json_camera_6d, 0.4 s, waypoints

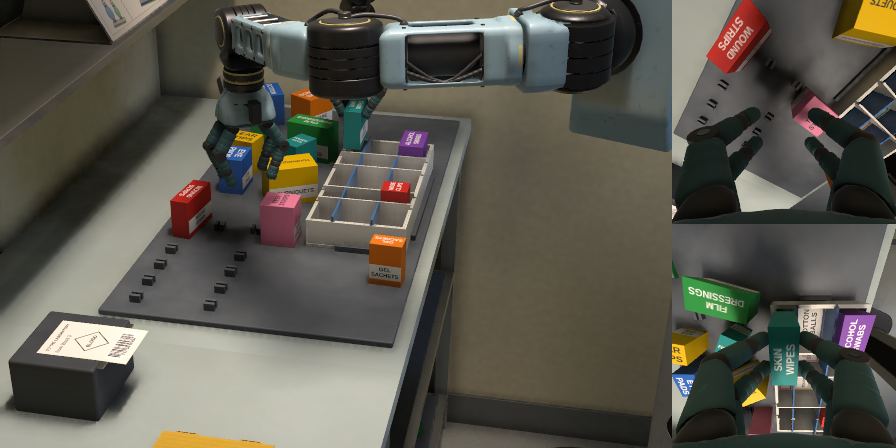R 35 -205 1930, -1 89 45, 98 10 -17, 27, tips 19 -21 131, 19 22 131, -19 21 131, -19 -21 131. L -135 -82 1677, 0 90 44, 90 -19 40, 49, tips 19 32 131, 19 -32 131, -19 -32 131, -19 32 131. Base. Camera 810, 0 -89 -45
{"right": {"position": [0.035, -0.205, 1.930], "rotation": [0.201, -0.439, 0.876, 0.980, 0.099, -0.175], "gripper": 0.027, "thumb": [0.019, -0.021, 0.131], "index": [0.019, 0.022, 0.131], "middle": [-0.019, 0.021, 0.131], "ring": [-0.019, -0.021, 0.131]}, "left": {"position": [-0.135, -0.082, 1.677], "rotation": [-0.443, -0.399, 0.803, 0.896, -0.194, 0.399], "gripper": 0.049, "thumb": [0.019, 0.032, 0.131], "index": [0.019, -0.032, 0.131], "middle": [-0.019, -0.032, 0.131], "ring": [-0.019, 0.032, 0.131]}, "base": [0.000, 0.000, 0.000]}

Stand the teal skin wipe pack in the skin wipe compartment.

{"right": {"position": [0.036, -0.166, 1.949], "rotation": [0.199, -0.432, 0.880, 0.980, 0.095, -0.175], "gripper": 0.012, "thumb": [0.019, -0.018, 0.129], "index": [0.019, 0.017, 0.129], "middle": [-0.019, 0.014, 0.129], "ring": [-0.019, -0.014, 0.129]}, "left": {"position": [-0.135, -0.081, 1.677], "rotation": [-0.443, -0.398, 0.803, 0.896, -0.194, 0.399], "gripper": 0.049, "thumb": [0.019, 0.032, 0.131], "index": [0.019, -0.033, 0.131], "middle": [-0.019, -0.032, 0.131], "ring": [-0.019, 0.032, 0.131]}, "base": [0.000, 0.000, 0.000]}
